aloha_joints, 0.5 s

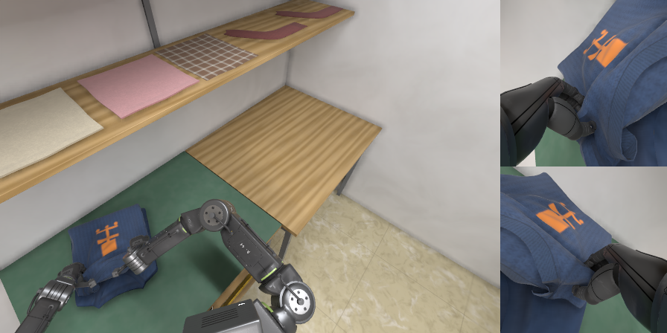R joints 107 1 -120 85 64 -66 108, 582 56 842, 10 3 -99, 98 -20 9, 16, tips 13 27 103, 17 55 105, 3 55 105, -11 52 103, -23 53 92. L joints 104 51 -117 94 65 -41 46, 624 251 842, 8 4 -100, -98 20 -7, 21, tips 13 -23 104, 18 -56 106, 3 -56 106, -11 -51 103, -24 -51 92. Torso joints 598. Base. Camera 45 -16 1766, 49 -44 -75, -65 -76 2
[1.809, 0.888, -2.049, 1.637, 1.139, -0.711, 0.807, 0.26, 0.013, -0.023, 0.104, 0.018, -0.056, 0.106, 0.003, -0.056, 0.106, -0.011, -0.051, 0.103, -0.024, -0.051, 0.092, 1.862, 0.019, -2.096, 1.491, 1.118, -1.153, 1.888, 0.19, 0.013, 0.027, 0.103, 0.017, 0.055, 0.105, 0.003, 0.055, 0.105, -0.011, 0.052, 0.103, -0.023, 0.053, 0.092, 0.598, 0.000, 0.000, 0.000]

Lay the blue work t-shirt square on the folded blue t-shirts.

[1.807, 0.887, -2.049, 1.635, 1.139, -0.709, 0.807, 0.24, 0.013, -0.023, 0.105, 0.018, -0.055, 0.105, 0.003, -0.054, 0.105, -0.011, -0.048, 0.102, -0.024, -0.050, 0.092, 1.866, 0.000, -2.127, 1.517, 1.048, -1.168, 1.964, 0.21, 0.013, 0.025, 0.104, 0.017, 0.054, 0.105, 0.003, 0.055, 0.105, -0.010, 0.051, 0.102, -0.023, 0.053, 0.092, 0.597, 0.000, 0.000, 0.000]
